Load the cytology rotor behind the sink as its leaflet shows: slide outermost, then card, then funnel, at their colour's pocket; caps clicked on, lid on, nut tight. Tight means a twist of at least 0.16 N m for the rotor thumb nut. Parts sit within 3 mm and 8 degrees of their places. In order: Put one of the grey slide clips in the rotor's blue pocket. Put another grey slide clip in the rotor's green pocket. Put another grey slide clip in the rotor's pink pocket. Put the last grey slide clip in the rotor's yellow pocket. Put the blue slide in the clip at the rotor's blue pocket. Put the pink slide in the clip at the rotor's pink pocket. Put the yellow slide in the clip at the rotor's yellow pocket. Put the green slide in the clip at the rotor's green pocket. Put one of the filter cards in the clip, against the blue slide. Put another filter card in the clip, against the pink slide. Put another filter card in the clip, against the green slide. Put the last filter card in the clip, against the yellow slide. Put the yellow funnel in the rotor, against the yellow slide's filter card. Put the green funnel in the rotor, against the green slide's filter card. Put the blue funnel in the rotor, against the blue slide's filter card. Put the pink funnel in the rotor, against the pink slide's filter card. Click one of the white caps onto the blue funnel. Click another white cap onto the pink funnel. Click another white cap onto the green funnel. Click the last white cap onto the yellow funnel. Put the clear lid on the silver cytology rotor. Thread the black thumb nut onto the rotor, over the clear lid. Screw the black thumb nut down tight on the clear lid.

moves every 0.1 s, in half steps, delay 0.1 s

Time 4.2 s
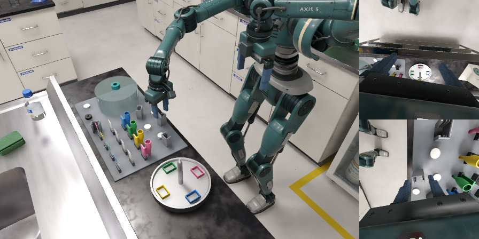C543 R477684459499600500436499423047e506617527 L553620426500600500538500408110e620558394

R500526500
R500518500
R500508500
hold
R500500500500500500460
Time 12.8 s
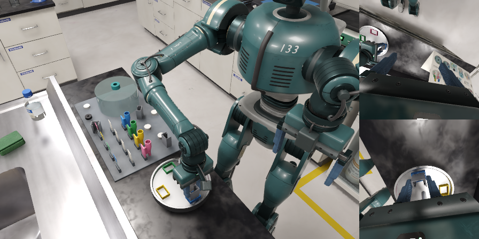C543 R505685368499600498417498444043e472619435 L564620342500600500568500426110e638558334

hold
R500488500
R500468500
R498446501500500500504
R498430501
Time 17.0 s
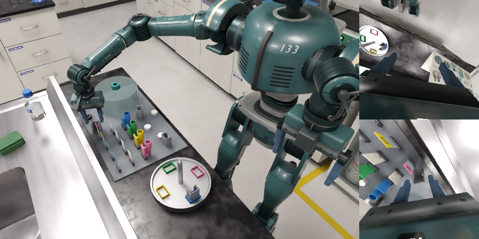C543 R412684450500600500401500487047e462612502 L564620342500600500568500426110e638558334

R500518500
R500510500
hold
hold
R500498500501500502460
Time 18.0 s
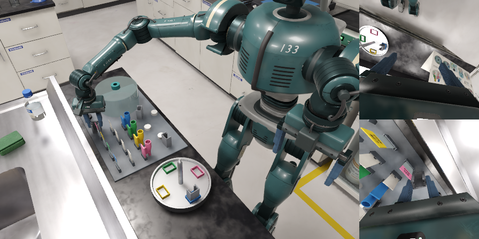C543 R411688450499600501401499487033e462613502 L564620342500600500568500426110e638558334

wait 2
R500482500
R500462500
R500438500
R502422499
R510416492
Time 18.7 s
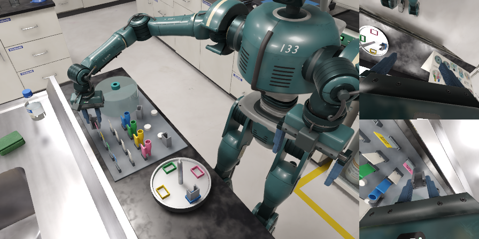C543 R412678450499600500401499487033e462609505 L564620342500600500568500426110e638557334

R523426483500496500500
R549452464500490500500e500482504
R574480448501486497500e497490495
R592496435501484497500e496500489
R601500426500482500500e492504477
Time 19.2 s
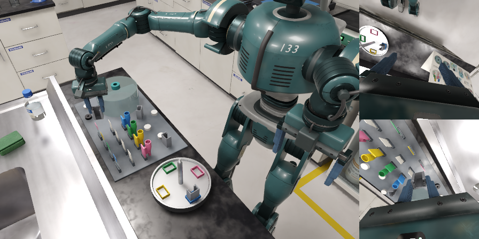C543 R424664441499600500402499479033e462606505 L564620342500600500567500426110e638557334

R606500423500480500500e489504467
R607500425499480498500e488506461
R607500425499482498500e486508450
R605500426500482500500e486508437
R605504426500480500500e487506427
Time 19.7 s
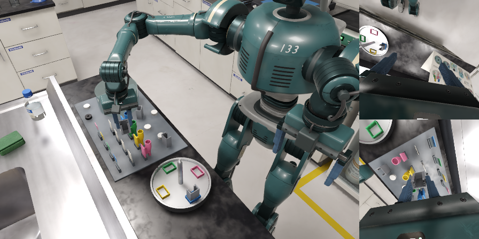C543 R454664419498600500407499462033e459607492 L564620342500600500568500426110e638558334

R604512424499480498500
R599528427499482498500
R594548434499484498500
R574556448500486500500
R550556466500490500500
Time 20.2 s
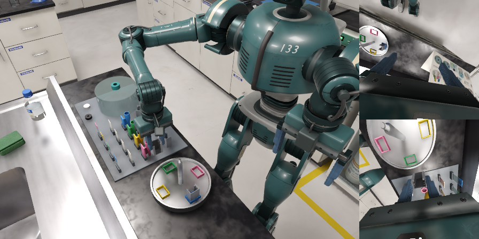C543 R481672400499600500415499447033e459614469 L564620342500600500568500426110e638557334

R525540484
R507522496
R500510500
hold
hold
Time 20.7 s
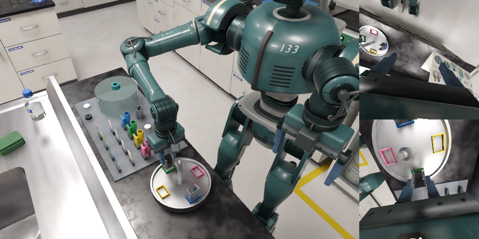C543 R486680397499600500417499444033e460617466 L564620342500600500568500426110e638557334

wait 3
R503500501497500499500
R504504500
R503508501
R500510500
R500508500
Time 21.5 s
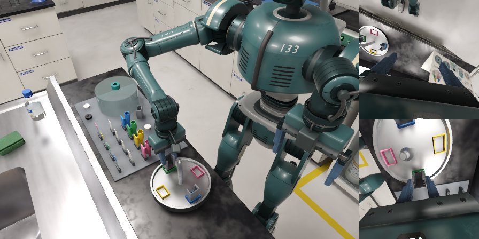C543 R486681397499600499417499444033e460618467 L564620342500600500568500426110e638557334

R500506500
R500508500
R500508500
R500508500
R500508500
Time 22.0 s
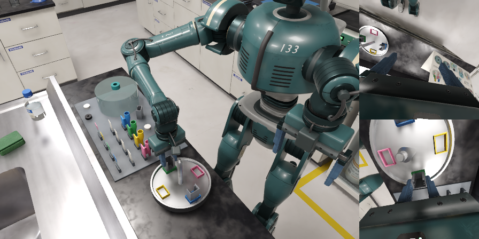C543 R486683397499600499417499444033e460619467 L564620342500600500568500426110e638557334

R500506500
R500504500
hold
hold
R500500500500500500515
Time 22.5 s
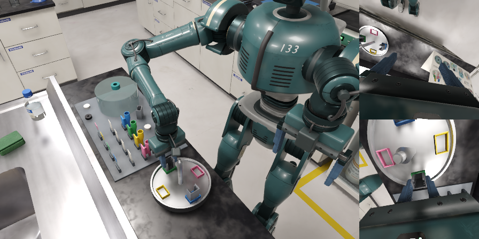C543 R486685397499600499417499444033e460619467 L564620342500600500568500426110e638557334

R500500500500500500510
hold
hold
R500496500
R500478500
R498460501500500500504
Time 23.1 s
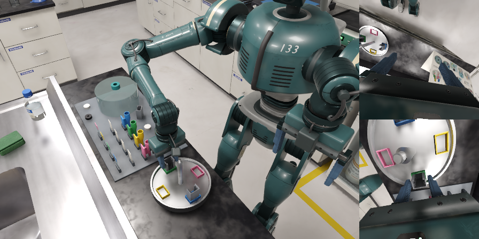C543 R486684397499600499417499444043e460619467 L564620342500600500568500426110e638557334

R496452509500506500500
R491454521500518500500
R481472540500538500500
R471490564500558500500
R465500581500572500500e499490590
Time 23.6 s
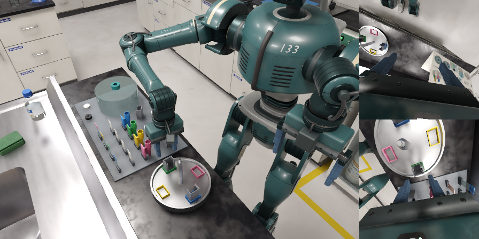C543 R483673403499600499407498463047e458614477 L564620342500600500568500426110e638557334

R460502589502580499500e504484598
R459500591502582499500
R459500591502584499500
R459502591500584500500
R459502591500584500500
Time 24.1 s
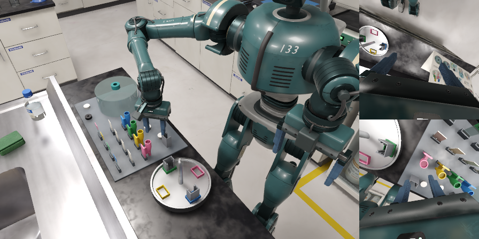C543 R472674428499600499408499539047e463610505 L564620342500600500568500426110e638558334

R459500591502584499500
R459500591502584499500
R460500593502584499500
R461500590502582499500
R461506586502580499500
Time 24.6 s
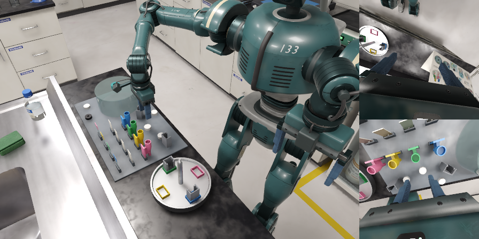C543 R461674454499600500465500594047e476604528 L564620342500600500568500426110e638558334

R463512578500572500500
R474524560500554500500
R483534539500536500500
R490530519500518500500
R497518506500506500500
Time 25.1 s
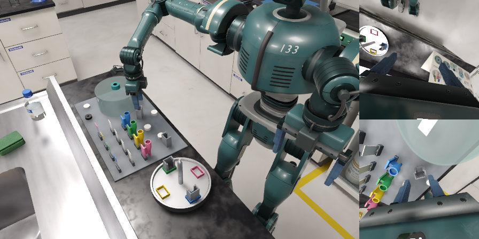C543 R453680471500600500517500599047e483600535 L564620342500600500568500426110e638558334

R500508500
hold
R500500500
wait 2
R502508499500490500500
R501516497501480502500
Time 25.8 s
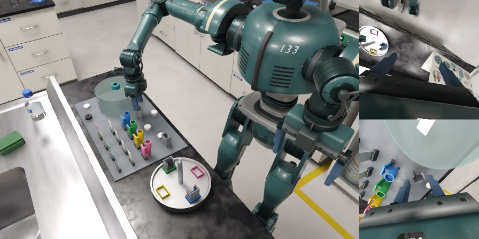C543 R453681471500600500517500599047e482600535 L564620342500600500568500426110e638558334

R501524497503484501500
R499528498
R500524500
R500516500
R500508500
